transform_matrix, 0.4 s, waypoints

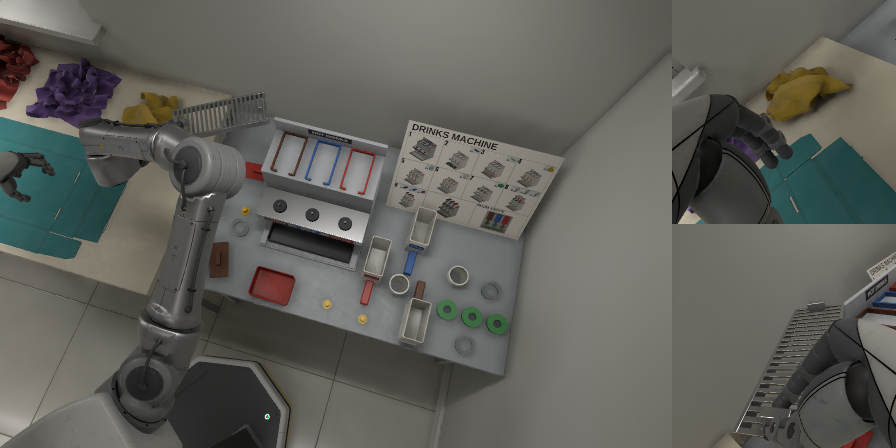R 619 -550 308, 65 -40 -65, -46 -88 8, 1, tips 16 38 134, 17 60 135, 7 49 68, -11 47 60. L 715 -175 270, 0 0 -100, -47 88 0, 67, tips 12 -9 134, 26 -92 136, 7 -93 135, -11 -44 71. Base. Camera -123 -491 1271, 26 -20 -94, -62 -78 0
right matrix: 0.604 -0.463 0.649 0.619 -0.248 -0.883 -0.399 -0.550 0.757 0.081 -0.648 0.308; gripper: 0.001; thumb: 0.016 0.038 0.134; index: 0.017 0.060 0.135; middle: 0.007 0.049 0.068; ring: -0.011 0.047 0.060
left matrix: -0.882 -0.472 0.000 0.715 -0.472 0.882 -0.002 -0.175 0.000 -0.002 -1.000 0.270; gripper: 0.067; thumb: 0.012 -0.009 0.134; index: 0.026 -0.092 0.136; middle: 0.007 -0.093 0.135; ring: -0.011 -0.044 0.071
base: 0.000 0.000 0.000

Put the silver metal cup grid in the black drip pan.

right matrix: 0.518 -0.722 0.459 0.496 -0.401 -0.679 -0.615 -0.473 0.755 0.135 -0.641 0.308; gripper: 0.000; thumb: 0.020 0.072 0.118; index: 0.024 0.028 0.118
left matrix: -0.882 -0.472 0.002 0.715 -0.472 0.882 -0.002 -0.174 0.000 -0.003 -1.000 0.270; middle: 0.007 -0.092 0.135
